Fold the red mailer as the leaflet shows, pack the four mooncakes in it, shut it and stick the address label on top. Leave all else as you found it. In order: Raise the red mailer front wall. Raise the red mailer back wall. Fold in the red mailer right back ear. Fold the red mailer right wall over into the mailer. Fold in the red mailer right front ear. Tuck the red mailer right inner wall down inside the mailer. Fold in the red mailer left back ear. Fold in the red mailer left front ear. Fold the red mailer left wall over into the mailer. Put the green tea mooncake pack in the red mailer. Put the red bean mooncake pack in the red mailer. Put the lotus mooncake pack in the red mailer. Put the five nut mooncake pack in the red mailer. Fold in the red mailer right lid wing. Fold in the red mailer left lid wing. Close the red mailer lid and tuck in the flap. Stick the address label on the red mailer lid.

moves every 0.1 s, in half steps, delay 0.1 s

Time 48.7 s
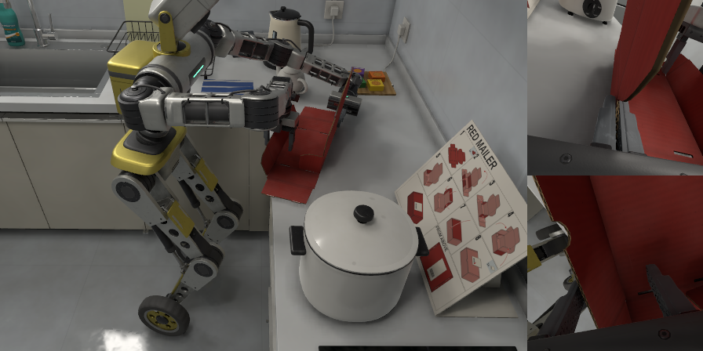C541 R514716538501600503594500465084e499640469 L563711565466525409406490532002e514674623

R498486500
R492460501
R485444488504500500500
R479442468508500497500
R478454443517500494500
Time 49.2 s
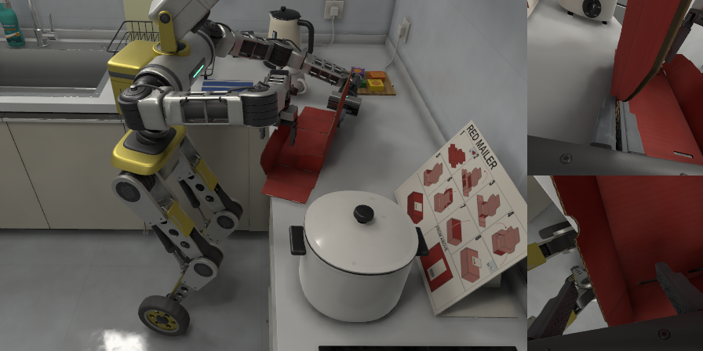C541 R512708537502600504594500465090e497635466 L563711565466526409406490532002e514674623

R480474423523500492500
R481490413525500493500
R479494411525500493500
R482494410525500491500 L494512497500502502500
R482496410525500491500 L496508500494502503500
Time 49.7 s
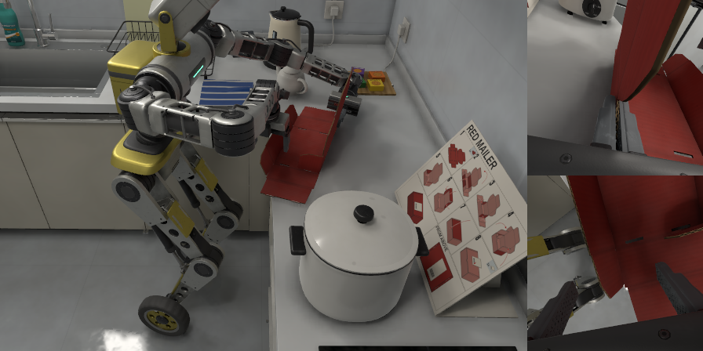C541 R506701517509596525594500465090e482635435 L563711565466526410406490533002e514674623

R480502409527500491500e370530403 L496506504487502507500
R477512413529500491500 L498502504483502508500
R478526421529500489500 L497500506481500508500
R479542431527500491500 L497502506481500508500
R485554452521500494500 L498504504485500506500
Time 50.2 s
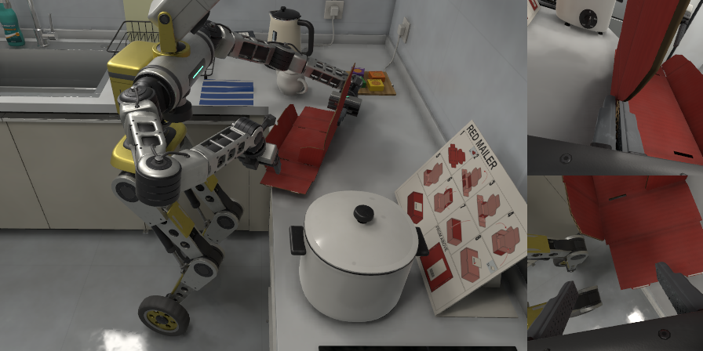C541 R500703493519585550594500465090e446645410 L563710566465516408407490534002e515676618

R494562479510500497500
R505552509502500498500
R513530530
R516510536
R516502538e547498511
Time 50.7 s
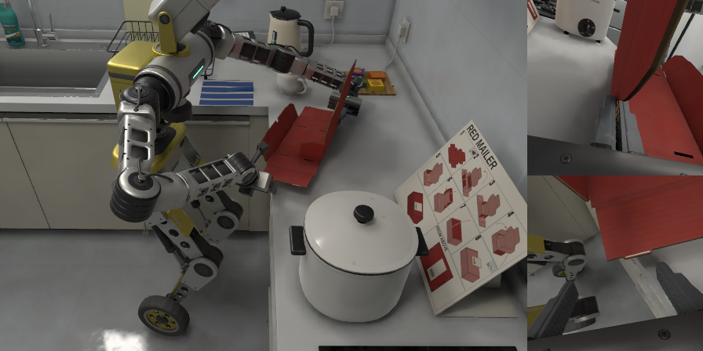C541 R499716490522579558594500465090e439652408 L564709567464511407407490535002e516677616

R513500530
hold
R503498506
hold
hold
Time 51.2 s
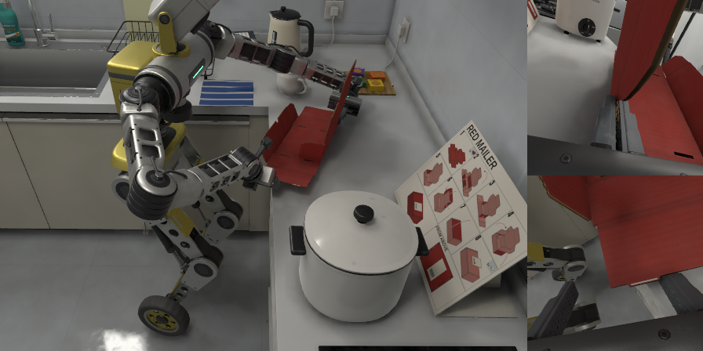C541 R501716495522579557593500464090e446652410 L564709567464512407407490535002e516677616

R510492523 L494512495498500502500
R517482544 L494514495504500500500
R520476556498498498500 L493512491504500500500
R518478554496502496500 L491510489504502500500
R513484546495506491500 L491510487506502499500
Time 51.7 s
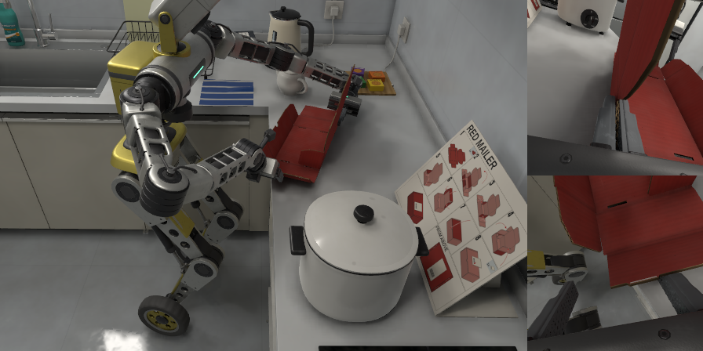C541 R504713502523579557593499464089e453651412 L564711567465518408406490533003e515676619

R508494537493508489500 L494512485510500497500
R505496531491510487500 L495514489513498495500
R505498527491512487500 L497516492510500497500
R506498523491512487500 L497516494511500495500
R506498519491514489500 L497514494509500493500
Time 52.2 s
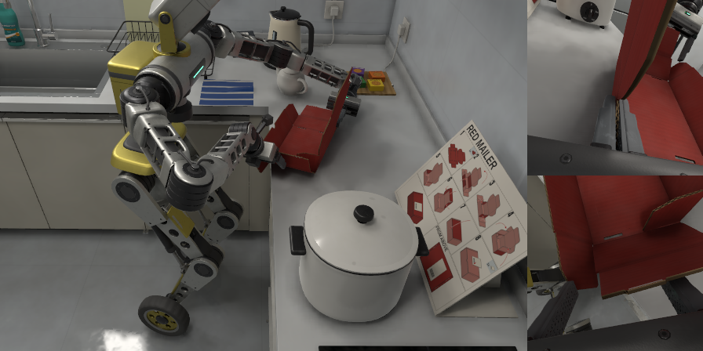C541 R506711512536580548589487456090e464654418 L563711565465522409406490534002e514675622

R510498519493516489500 L494514495507500493500
R514498522495516489500 L492514495505500494500
R518500524495516487500e541516535 L491514493505502494500
R520500524493518487500
R520500524494520485500 L489514489506500501500
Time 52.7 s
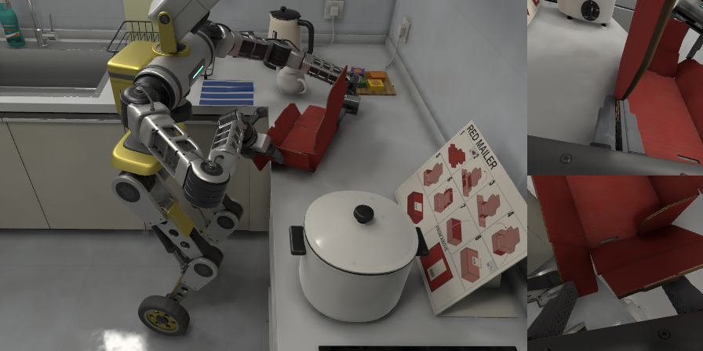C541 R505710516546581537582477448090e472656424 L563711566467525409406497533003e513675624

R523500525496522483500
R512502519493520489500
R508498515493516491500
R512498515490512495500
R516496516488508501500
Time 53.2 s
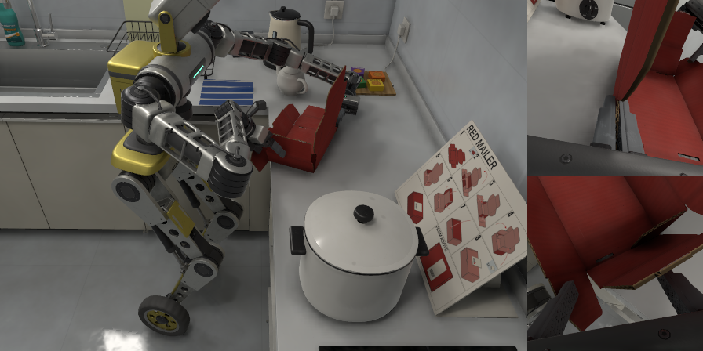C541 R508709521558578523570466438090e483661437 L562711565467526409406498534003e513674625

R523496513490504503500
R525496511491502505500
R523496507491498505500
R520496502494494503500
R520498500496492504500
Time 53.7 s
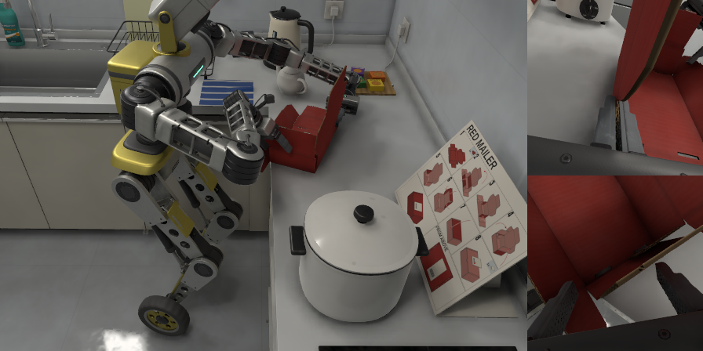C541 R514708525557581514569462438090e490659445 L562711565467526409406497534002e513674625

R520500502495494506500
R516500504493494505500
R509500507491492505500
R507500509491494505500
R505500509491494505500
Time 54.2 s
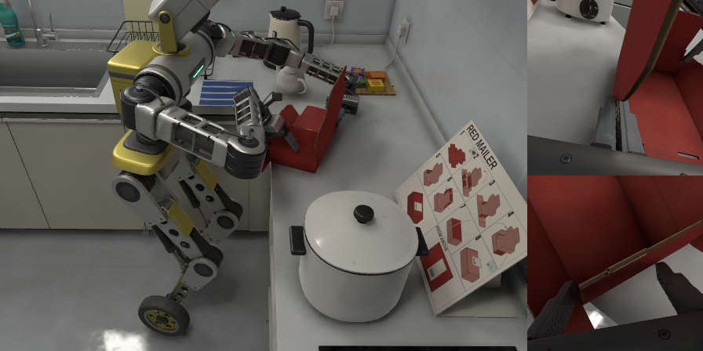C541 R518707525552584512574462445090e491656447 L562711565467526409406497534002e513674625

R507500509491494507500
R507500511491494507500
R507502511491494509500
R505502511491494511500
R507502513491494511500
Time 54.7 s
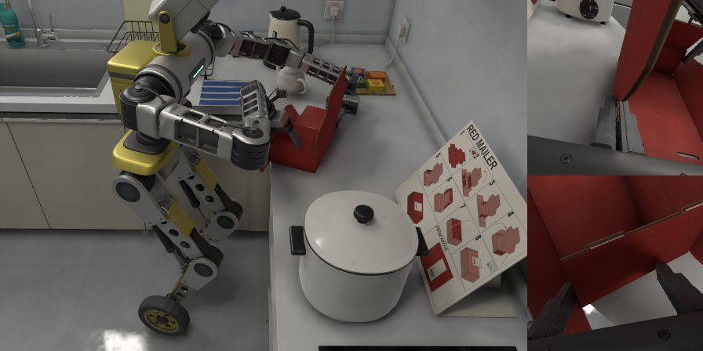C541 R519707527546588506579462452090e493653452 L562711565467526409406497534002e513674625

R507502513491492511500
R507502513491492513500
R507504511493494513500
hold
hold
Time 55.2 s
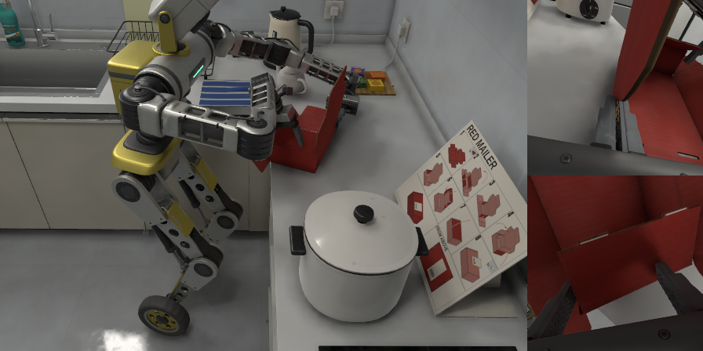C541 R520707530536593500585467459090e496651458 L562711565467526409406497533002e513674625

hold
R502504504497498508500
R503506508495496513500
R505506511494496515500
R505506509496496516500
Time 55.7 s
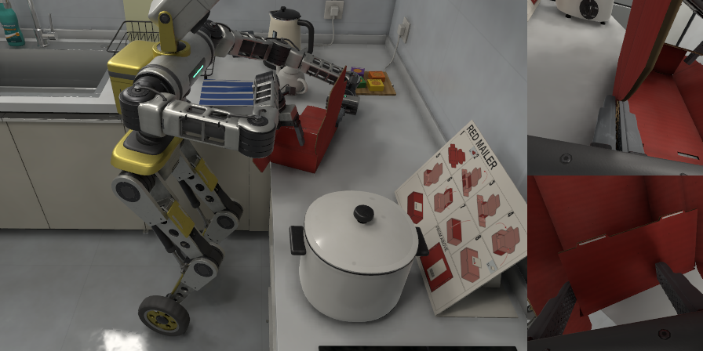C541 R521707531531595498587470461090e497651460 L562711565467526409406497534002e513674625

R505506509497496514500
R505506509497496514500
R503506508496494516500
R501506506498492516500
R500506504499490512500
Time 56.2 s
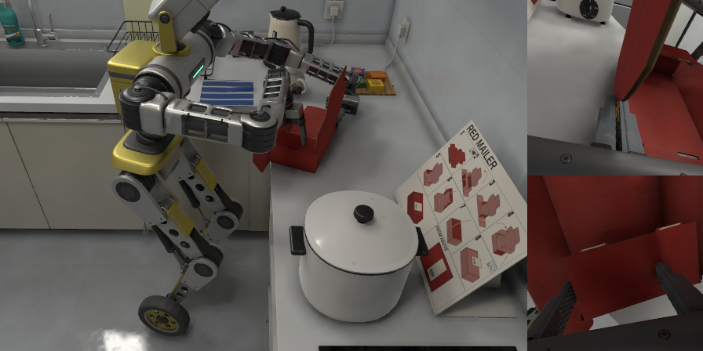C541 R522708533519598495592481465090e498651465 L562711565467526409406497534002e513674625

R496508502501488510500
R494508499503488510500
R494508499503488510500
R492506499503486510500
R492506499503486508500
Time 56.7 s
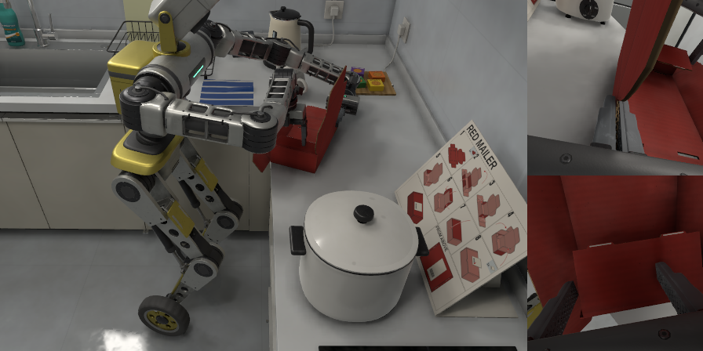C541 R521709534510599497596489475090e498652465 L562711565467526409406497534002e513674625

R492506499503488508500
R492506499501488510500
R492506499501486510500
R492506497503484510500
R495508493501480506500
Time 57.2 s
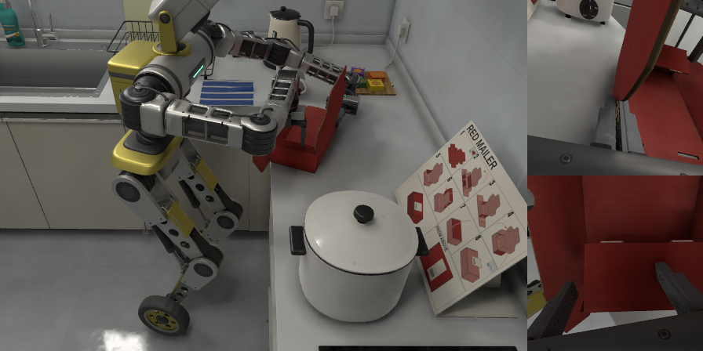C541 R519709534503600499599497487090e498653465 L562711565467526409406497534002e513674625

R497512490500472504500
R497514488500466502500
R496514485500464502500
R496514483500464502500
R498514484500464502500
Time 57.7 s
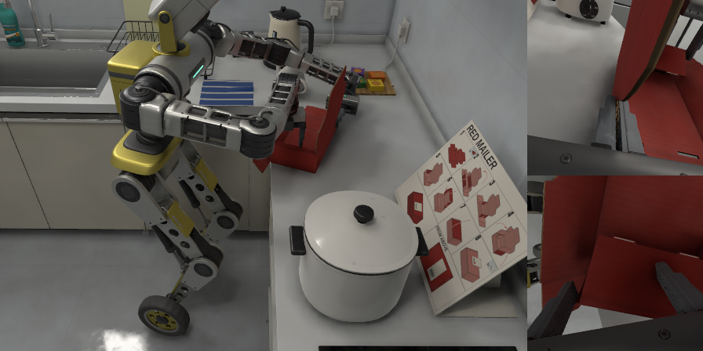C541 R518711531501600500599499514090e497654462 L562711565467526409406497533002e512674625

R498514484500462502500
R498516484500462502500
R500516484500464502500
R504516484498464502500
R506516485498462502500
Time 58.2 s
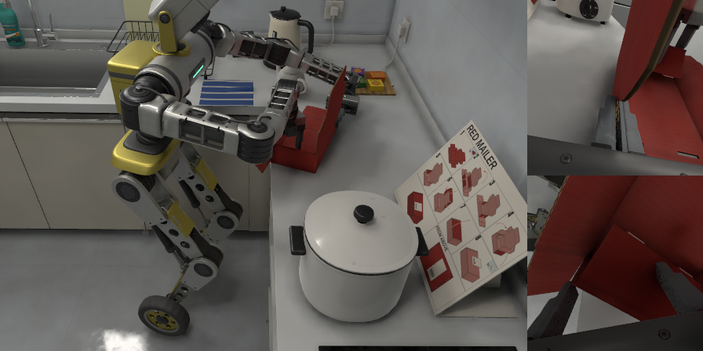C541 R518714527501600501588499547090e496654458 L562711565467526409406497534002e512674625

R508514483500462502500
R508514483500464502500
R508514483498464502500
R508514483498464500500 L496514496502500500500
R508514483500464500500
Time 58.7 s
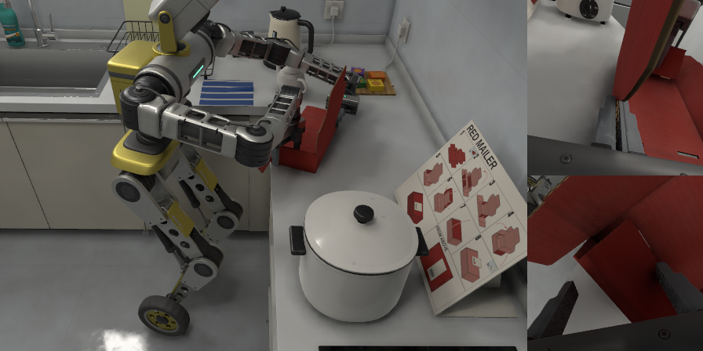C541 R520717524500600500566500575090e495655456 L562711565467526409406497534002e512674625

R510516483500466502500 L496514496502500498500
R510516481498468502500
R508514485498474500500 L496514496500500498500
R505510488500480500500
R503506494
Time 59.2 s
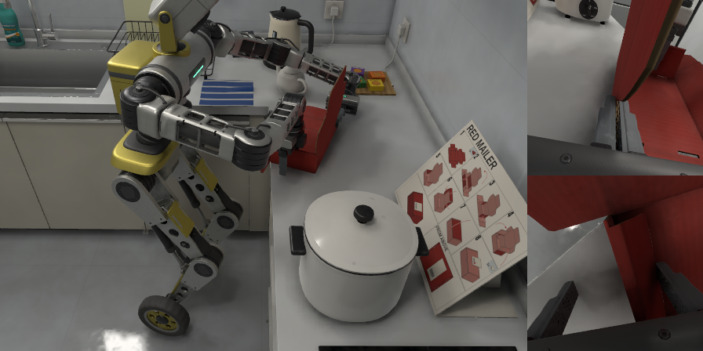C541 R522720519500600500540500592090e494656453 L562711565467526409406498534002e513674625

hold
R502502498498500500500
hold
R502502498500500500460 L496514496502498498500
R505500511500500500460
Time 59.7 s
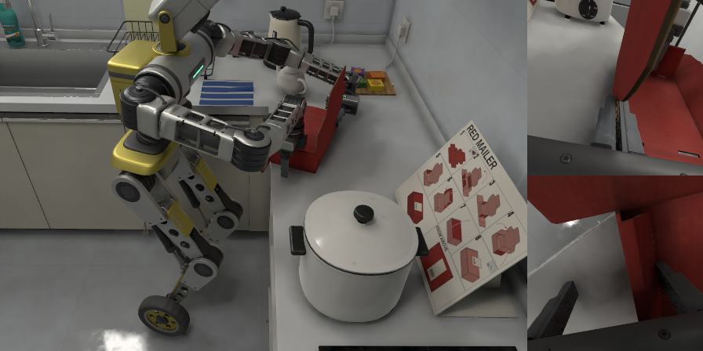C541 R522721518500600500535500594090e494656453 L562711565467526409406499534002e513674625

R509500527498500502460
R506502523496500504460
R505502513500500500460
R498504498500500502475 L503514508
hold
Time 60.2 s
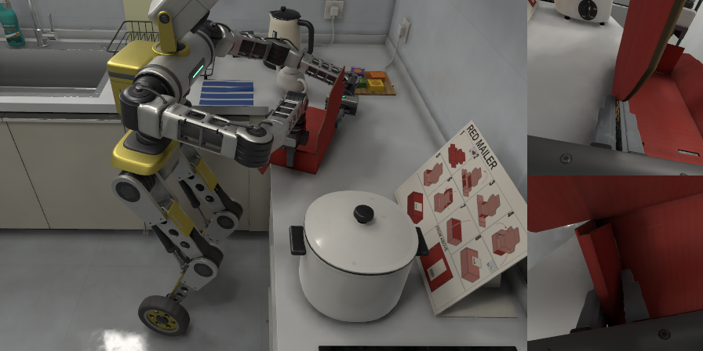C541 R523720522501600500535500594009e495656457 L561711564467526409406499534002e512675626

L500512502502500500500
hold
R503502506502500500497
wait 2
R501506506500500500507
R501514506
R503520506
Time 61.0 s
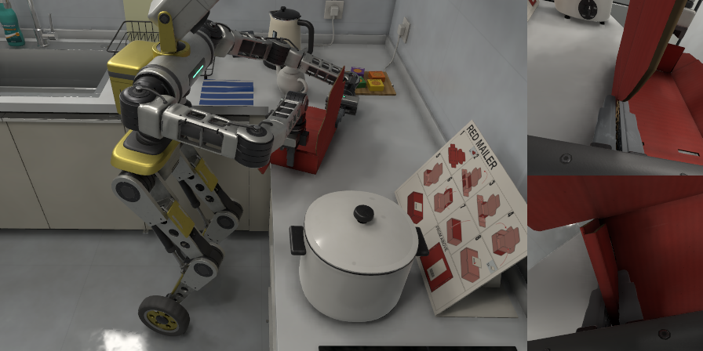C541 R524720522500600499535501594009e495656457 L561711564467526409406499534002e512674626

R503524506
R502528504502502500507
R501530506
R501526506
hold
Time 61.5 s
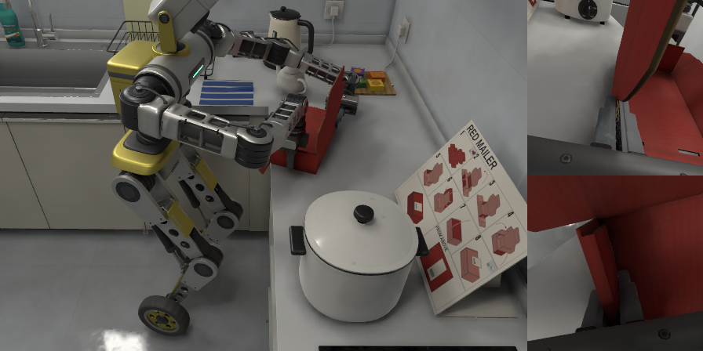C541 R524723522500600499535501594010e495657457 L561711564467526409406500534002e512674626

hold
R502514504502500500514
R502506504
R504496504
R504494504
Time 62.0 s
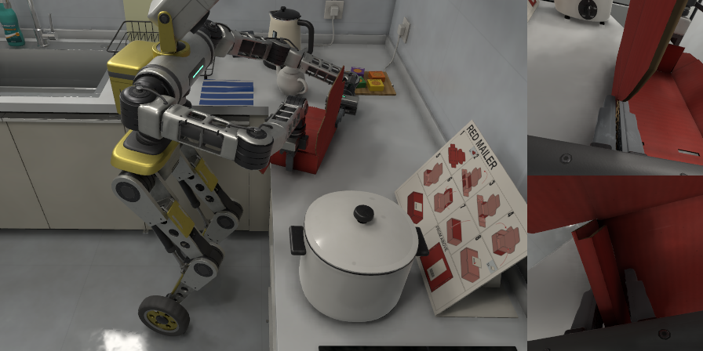C541 R523724522500600500535500594023e495658457 L561711565467526409406500534002e512674626

R502498502
R502504500
R502510500
R502510500
R500510502
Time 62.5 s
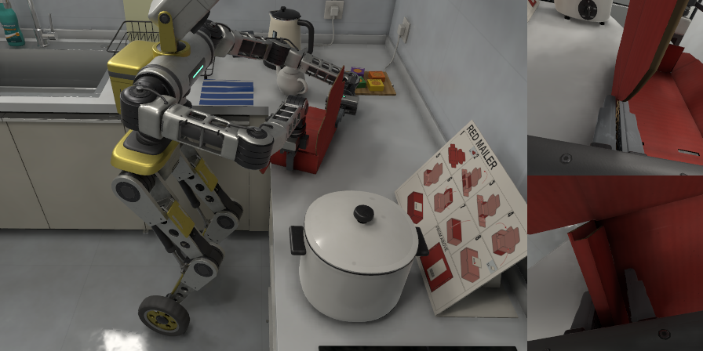C541 R524724523500600500535500594024e495658458 L561711565467526409406500534002e512674626

L502512500504500504500
R500510500 L504512500505498511500
L504512498506498515500
L506514499506498515500
L506514499506498515500
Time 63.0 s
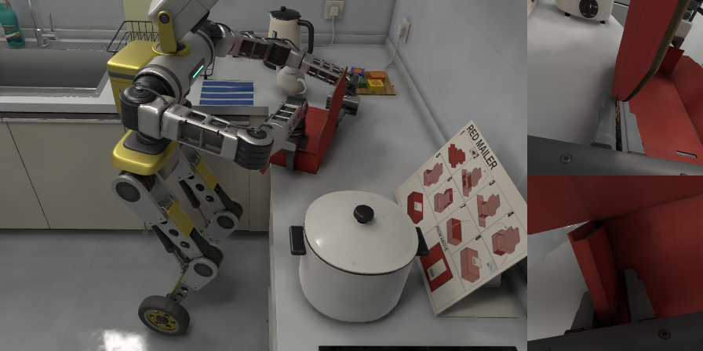C541 R524724523501600501535499594024e495658457 L562711564466526410406494534002e513674624

L504514498507498513500
hold
hold
R500514500
R500518500
L504514500505498511500
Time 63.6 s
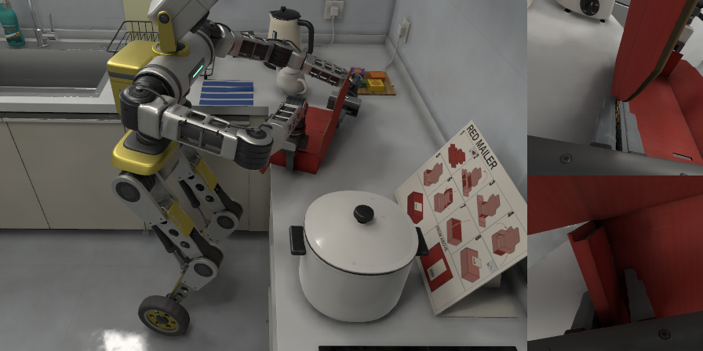C541 R524724523501600501535499594023e495658457 L562711564464526410407489534002e514674622

L506514499507498513500
L506514499506498515500
R500518500 L508514499506498517500
L508514499506498517500
L508514499506496515500
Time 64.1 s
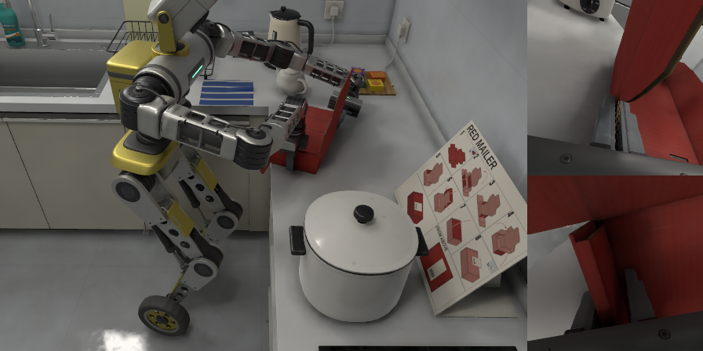C541 R524724523501600501535499594024e495658457 L563712564462526411408483534003e516674619

hold
hold
L500514502502498500500
R498514498 L498512502499498492500
R498498498 L494512503497498488500
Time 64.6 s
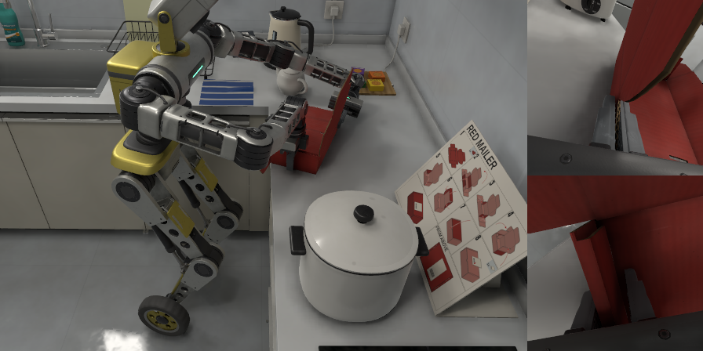C541 R524724523501600501535498594024e495658457 L563712564464526411407485533003e516674619

R498478498 L491512505497500488500
R500454500
R502444500496500502500 L494512503502500500500
R500452500483502506500
R496464502471504511500
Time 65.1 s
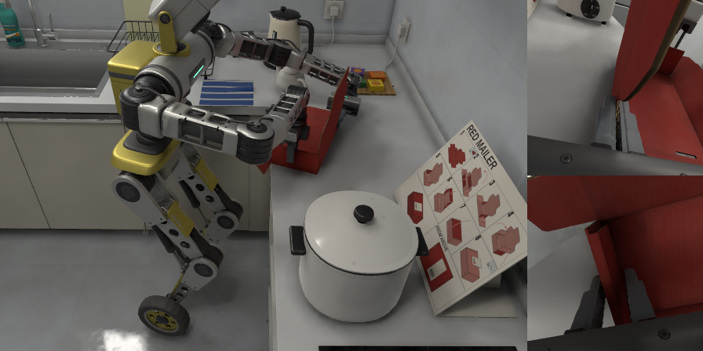C541 R524714523499600498535502594024e496654457 L563711564466526409406494533002e513675624

R496478502466504514500
R500488500464502514500
R500494500464500514500e512482576
R500494500466500512500e504472573
R500498500479500508500
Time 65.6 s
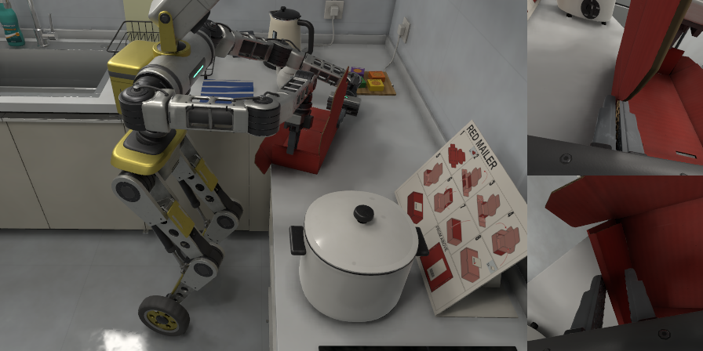C541 R523709523486593466535537586024e500647475 L563711564467526409406495533002e513675624

R500500500
hold
hold
R502500500500500500476
hold
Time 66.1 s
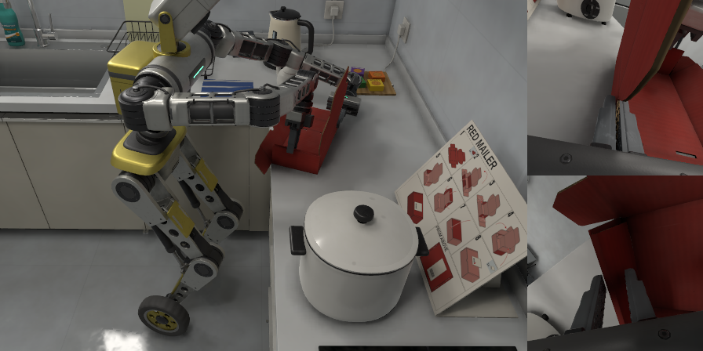C541 R523709523484591461534543584019e500645481 L563711564467526409406495533002e513675624

hold
hold
hold
hold
R504502500500502498500
R504502500506502497500
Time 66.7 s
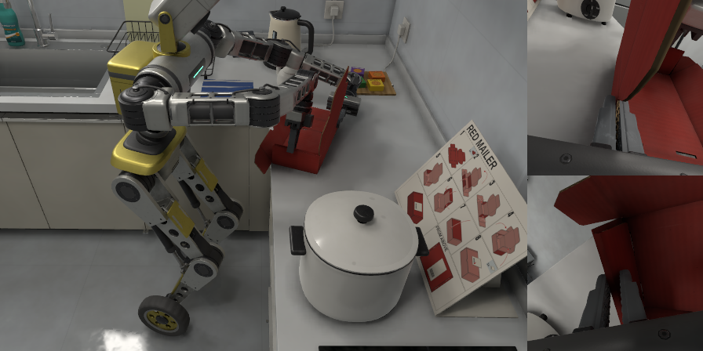C541 R523709522484591461533542585013e500645481 L563711564467525409406495533002e513675624

R504502502515502494500
R504502502523502490500
R504502502527502489500
R504502502530504487500
R504500502528504487500
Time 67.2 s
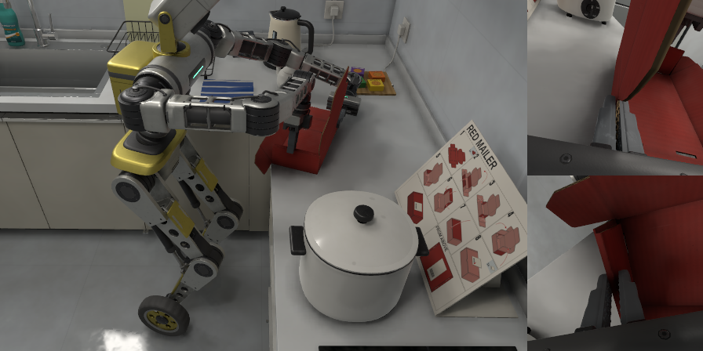C541 R523709523491597477534524591010e499644470 L563711564467526409406494533002e513675624

R504500502525504489500
R504500502525504491500
R504500502521504490500
R504500502517504492500
R504500502511504495500
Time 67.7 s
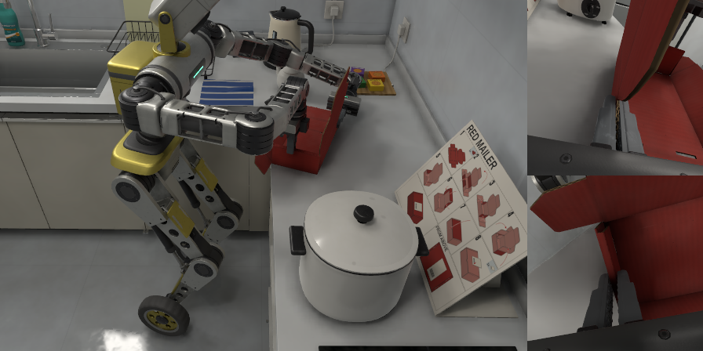C541 R523709523500600501536499593008e495647456 L563711564467526409406494533002e513675624

hold
hold
R504500502504504498537
hold
R504500500502502498500
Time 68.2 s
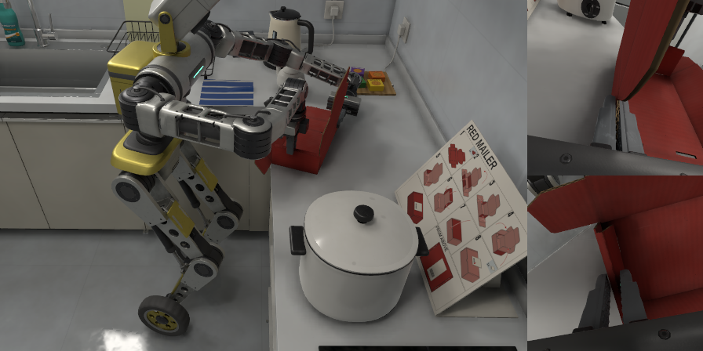C541 R523708523502600506536494593029e495647454 L563711564467526409406494533002e513675624

hold
R500502500
hold
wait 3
R496482485506500499511
R489462469513500495500
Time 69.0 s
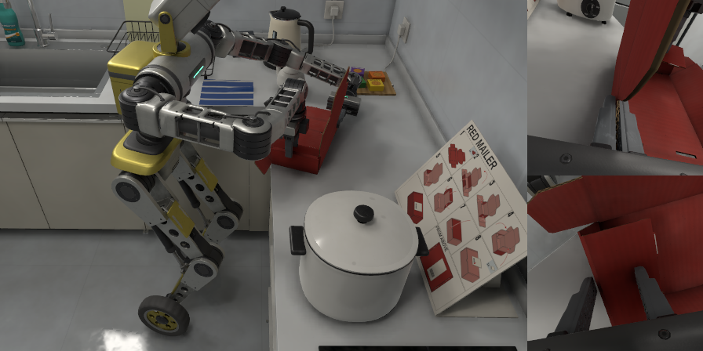C541 R523709523503600507537493593045e494647453 L563711564467526409406494533002e513675624

R486452458517500492500
R483454456519500492500
R477468453523500490500
R469486452527500489500e425512411
R465500454532500487500
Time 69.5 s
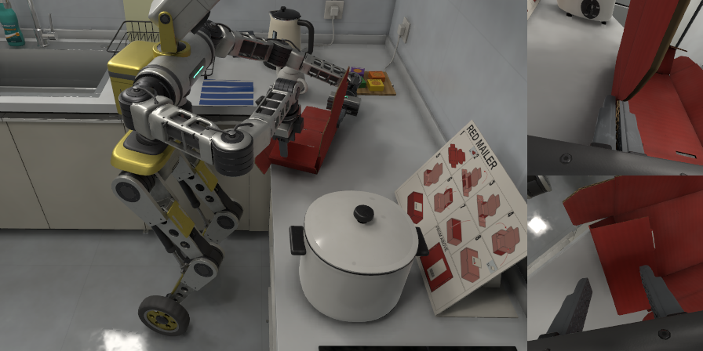C541 R519698512510597523535474590056e483646434 L563711564466526409406494533002e513675624

R463508454534500488500
R461512456532500487500
R462514462532500487500
R464520478534500488500
R466526498534500488500
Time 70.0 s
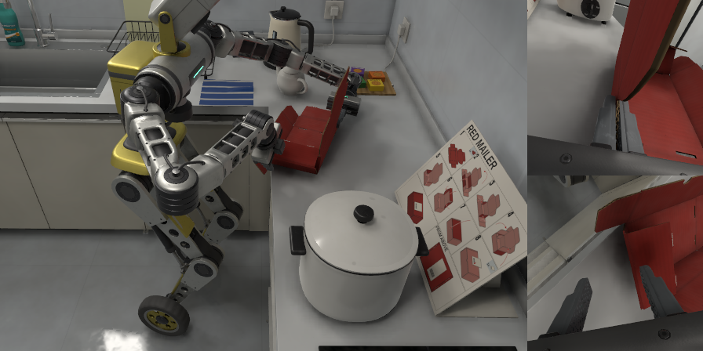C541 R508699500522583551530444577056e454654413 L563711564466526409406494533002e513675624

R468534521532500487500
R468542537532500487500
R469542545532500487500
R473538543530500487500
R478532536525500491500
